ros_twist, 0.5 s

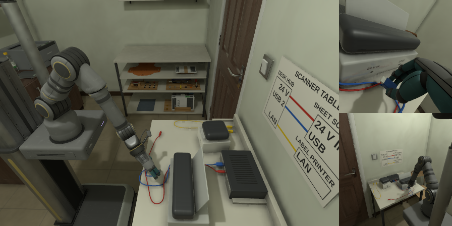R 480 -137 841, 29 7 -95, 48 -87 8, 12, tips 12 28 104, 20 52 105, 5 53 105. Base. Camera 573 -597 1494, -5 81 -59, 100 4 -2

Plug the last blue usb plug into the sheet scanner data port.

twist: {linear: {x: 0.003, y: -0.139, z: -0.009}, angular: {x: 0.28, y: -0.05, z: -0.57}}
gripper: {position: 0.000}
thumb: {thumb_x: 0.003, thumb_y: 0.001, thumb_z: 0.002}
index: {index_x: 0.000, index_y: 0.000, index_z: 0.000}
middle: {middle_x: 0.000, middle_y: 0.000, middle_z: 0.000}
cmd_vel: {linear: {x: 0.000, y: 0.000}, angular: {z: 0.000}}
